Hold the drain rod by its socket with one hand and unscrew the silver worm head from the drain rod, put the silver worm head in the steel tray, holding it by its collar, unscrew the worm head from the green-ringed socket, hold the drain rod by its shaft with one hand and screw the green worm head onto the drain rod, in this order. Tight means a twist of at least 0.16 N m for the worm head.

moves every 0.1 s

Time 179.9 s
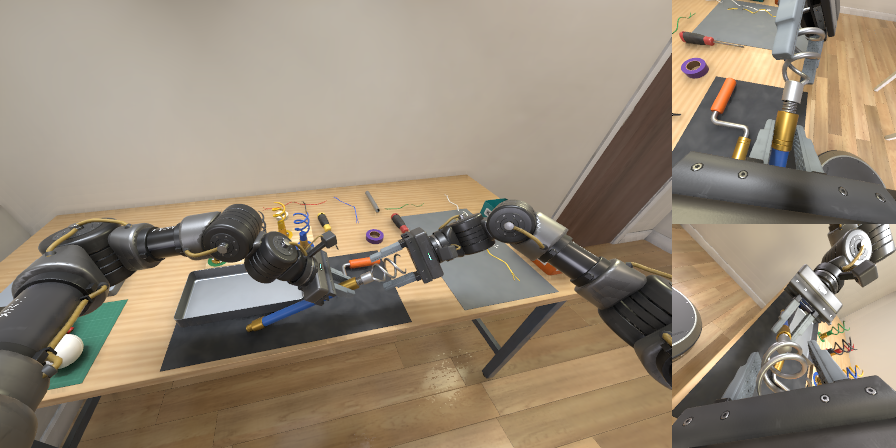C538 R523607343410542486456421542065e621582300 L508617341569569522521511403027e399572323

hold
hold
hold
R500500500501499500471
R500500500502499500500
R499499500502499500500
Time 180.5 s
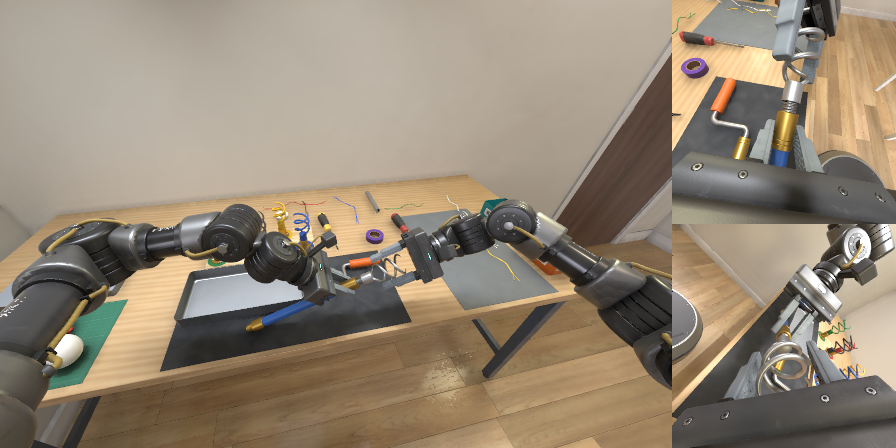C538 R523607343410542486456420541054e621582300 L508617341569569522521511403027e399572323

R500499499506497501500
R500499499522489504500
R500499500541481507500
R500499500551476508500e506487499
R500499500554475508500
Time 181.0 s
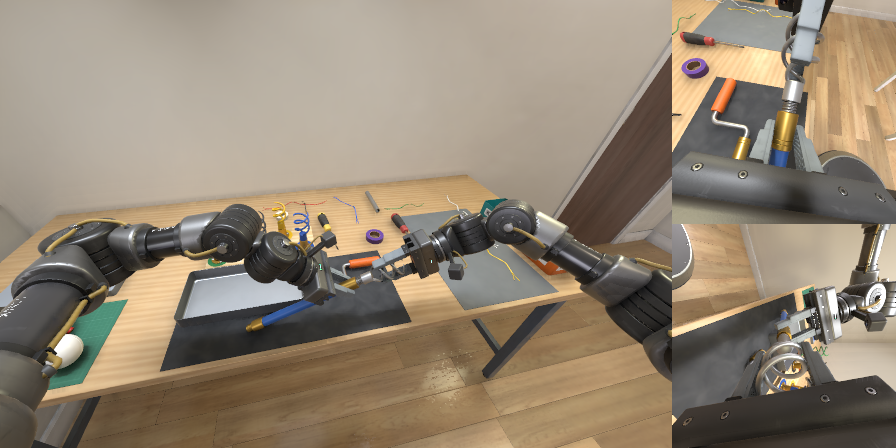C538 R523607344410542485461410480048e622580300 L508617341569569523521511403027e398572323

R500499499553475508500
R500500500554475509500 L500499499
R500500500554475509500
R500499500554475508500
R500499500554475508500e504485500
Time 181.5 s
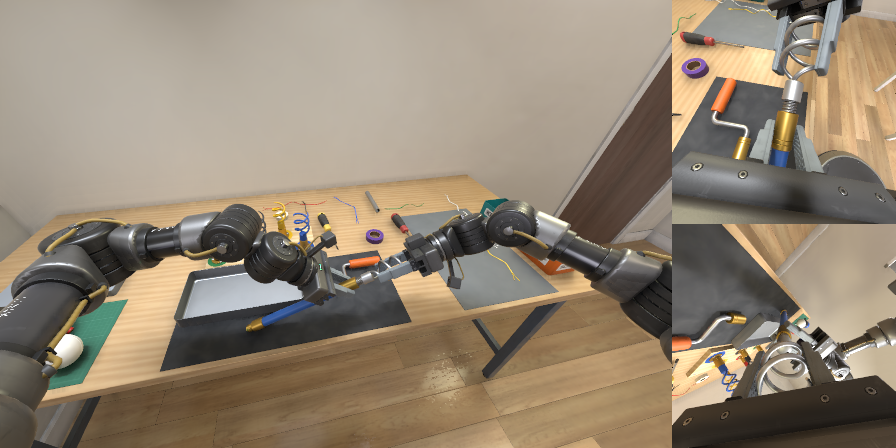C538 R523607343410542485499465406048e624574300 L508617341569569523521511403027e398572323

R500499500554475508500
R501499500554475508500
R502499500553476508500
R502499500554475509500
R502499500550477508500
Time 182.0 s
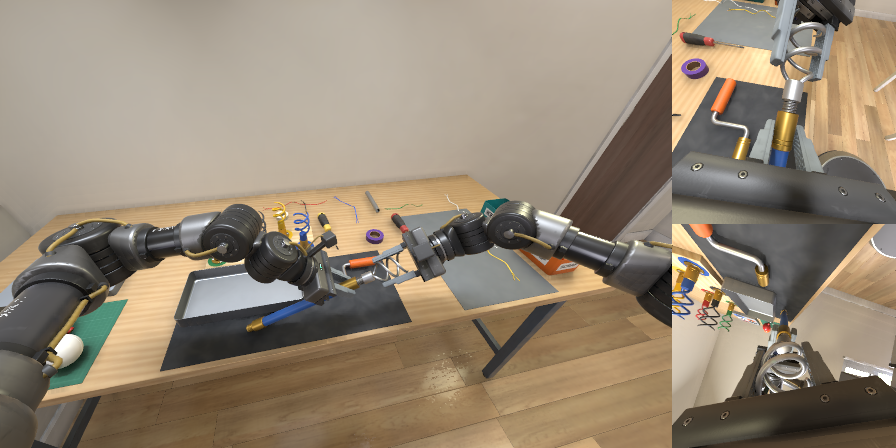C538 R524607343410542485538555426048e625568301 L509617341569569523521511403027e399572323

R502499500533485505500
R501499500513495502500
R501499500
hold
R501499501500500500500
hold
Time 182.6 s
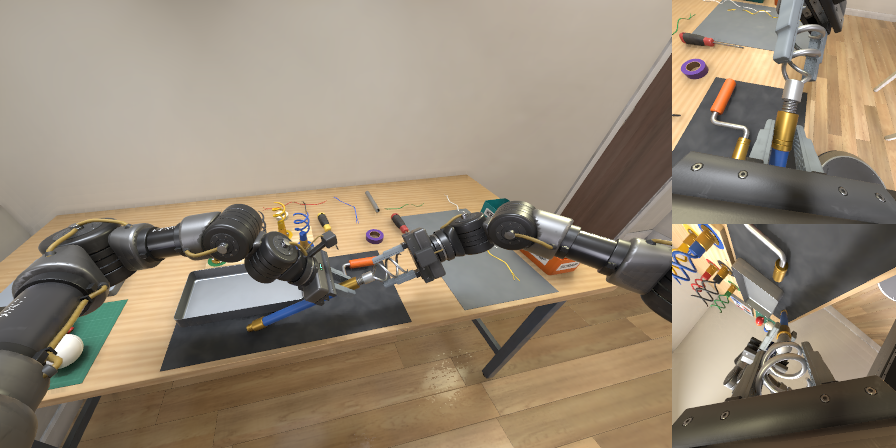C538 R524607343410542485542570442048e626566301 L509617341569569523521511403027e399572323

R501499500
R502499500500501500520
hold
hold
R502499500
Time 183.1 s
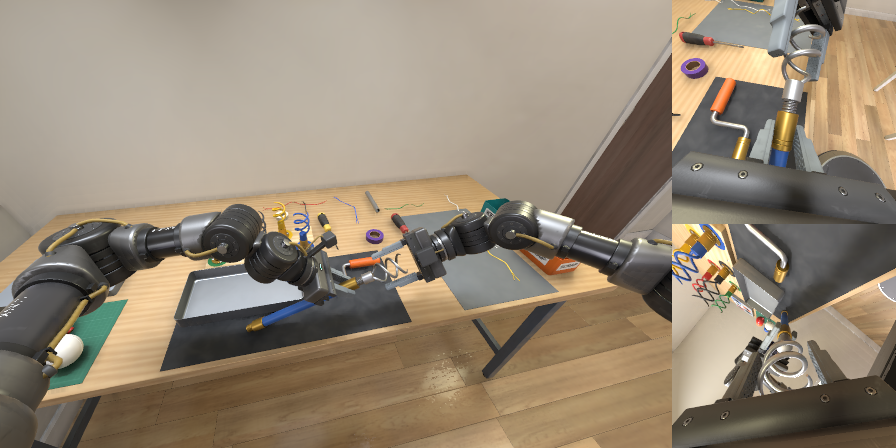C538 R524607344410542486542570442068e626566300 L508617341569569522521511403027e399572323

R501499500488505498500e500498499
R499500499469514495500
R498500499454522493500
R498500499448525492500
R500500500447525492500
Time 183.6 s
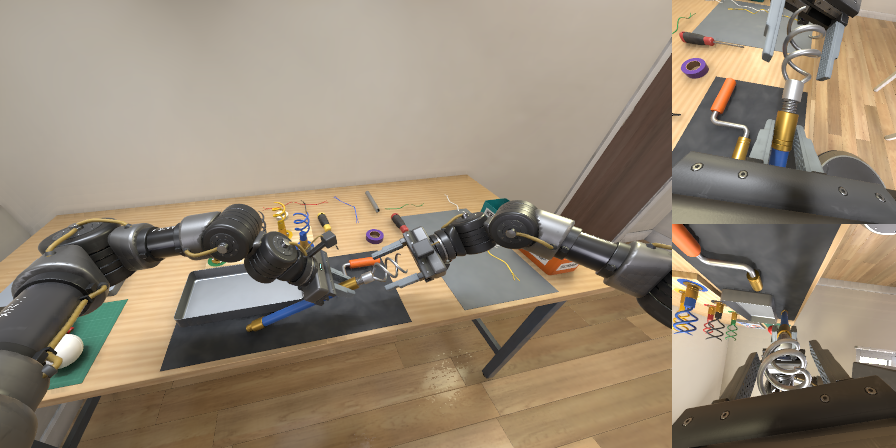C538 R524606344410542486526524407068e626569300 L508617341569569522521511403027e399572323

R500500499446525492500
R500500499458519490500
R502499500479507486500e490481512
R503497501494497481500
R503494502499492476500
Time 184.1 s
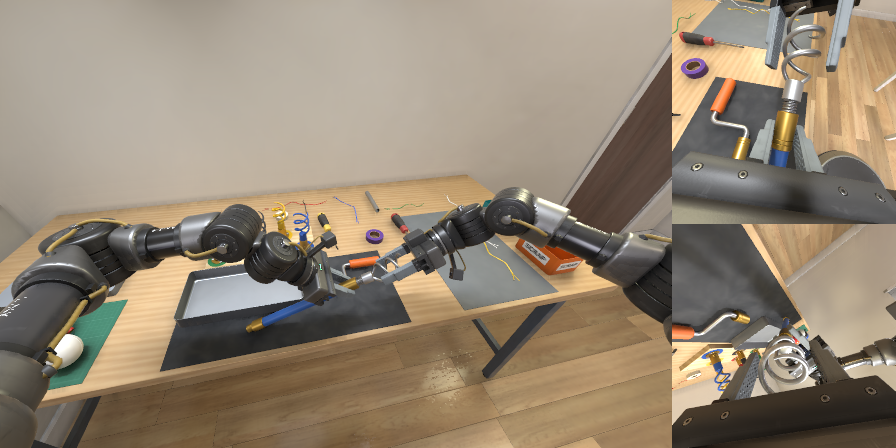C538 R525606344417553482500467406068e621566304 L508617341569569522521511403027e398572323

R499494501500490472500
R495495501501489469500
R490499499501488469500e432442527
R487503498500489470500e426442520
R487507497500490472500e425449512
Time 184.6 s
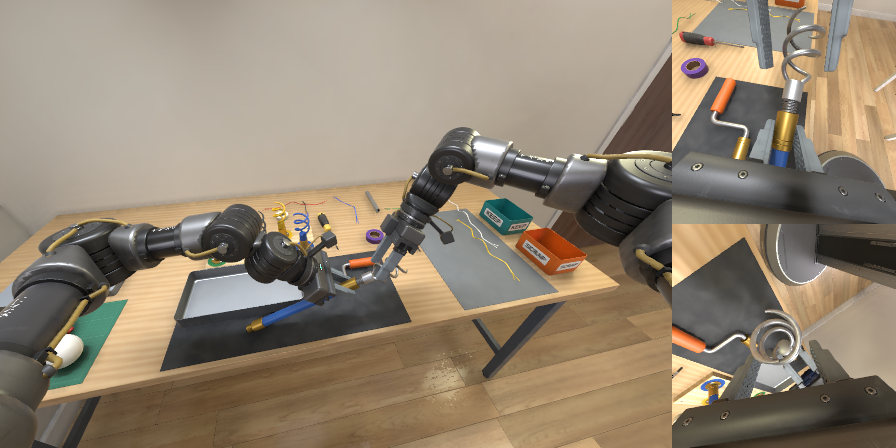C538 R522605344457585470500467406068e594538317 L508617341569569522521511403027e399572323

R490510496501492475500e429463507
R492511496501493479500e438474502
R494510496500494483500e447485500
R496508497500495487500e458490498
R497506498500497491500e472496498
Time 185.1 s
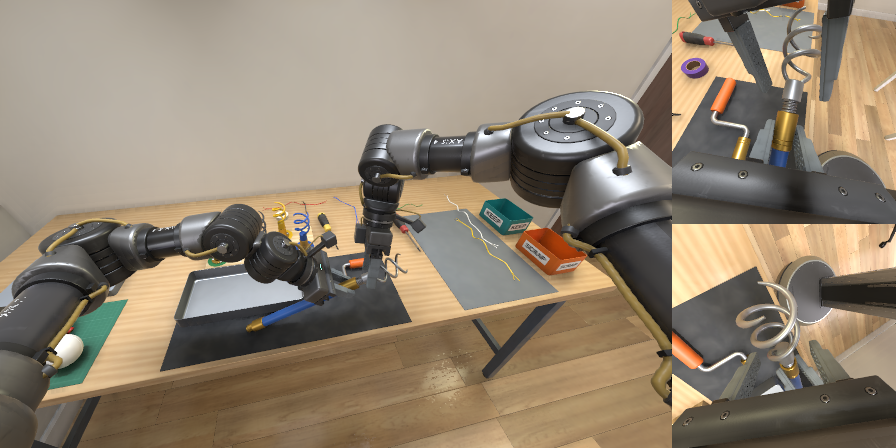C538 R518610342491594467500467406068e565526318 L508617341569569522521511403027e399572323

R499504498500498494500
hold
hold
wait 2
R500500499500500500460
R500500500500500500460
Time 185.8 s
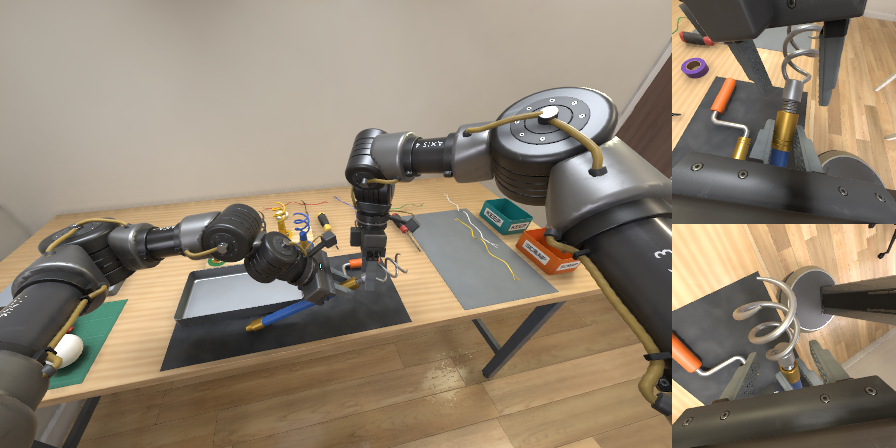C538 R518611342497594467500467406068e560525318 L508617341569569522521511403026e399572323

R500500500500500500460
R500500500500500500460
R500500499500500500460
R500500499501500500463
hold
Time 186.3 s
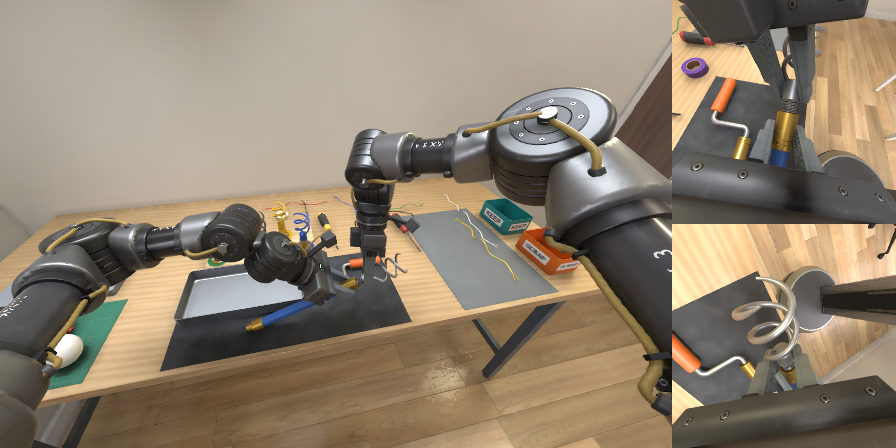C538 R518611342497594467500467406024e560525318 L508617341569569522521511403027e399572323

hold
R500500500502500500500
R501500501510496501500
R501500501519491503500
R502500502525489504500
